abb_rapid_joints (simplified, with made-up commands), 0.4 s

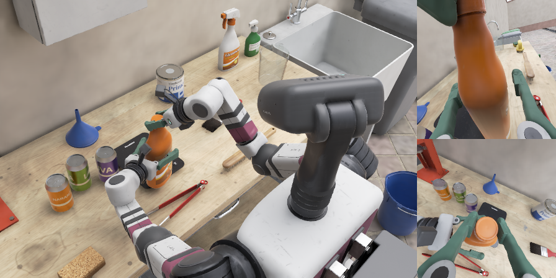R joints 43 12 103 -164 93 5, 595 -102 270, 74 18 -64, 23 -97 0, 35. L joints 47 -6 26 -85 52 -107, 594 -106 157, 35 -92 -16, -93 -36 2, 95. Torso joints 886. Camera -143 464 1080, 50 -53 -69, -70 -71 4
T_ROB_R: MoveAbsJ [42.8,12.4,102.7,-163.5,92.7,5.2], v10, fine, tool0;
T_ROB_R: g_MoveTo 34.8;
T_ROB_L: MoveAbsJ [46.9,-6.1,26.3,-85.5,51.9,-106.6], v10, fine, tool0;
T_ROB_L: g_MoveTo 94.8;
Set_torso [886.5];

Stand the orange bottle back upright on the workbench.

T_ROB_R: MoveAbsJ [42.9,12.4,103.5,-163.6,93.4,5.4], v10, fine, tool0;
T_ROB_R: g_MoveTo 14.6;
T_ROB_L: MoveAbsJ [44.3,-5.3,31.4,-88.1,52.8,-103.2], v60, fine, tool0;
